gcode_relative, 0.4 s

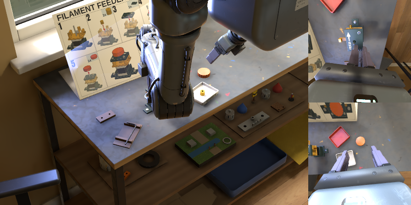R 389 -215 125, 53 5 -85, 9 -100 0, 67. L 406 48 91, 0 1 -100, -98 21 0, 13. Base. Camera -629 799 1148, 61 -44 -66, -60 -80 -2

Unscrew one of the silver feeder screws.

T2 G91 G1 X0.0 Y0.0 Z0.0 A0.0 B0.0 C-18.1 S12.8
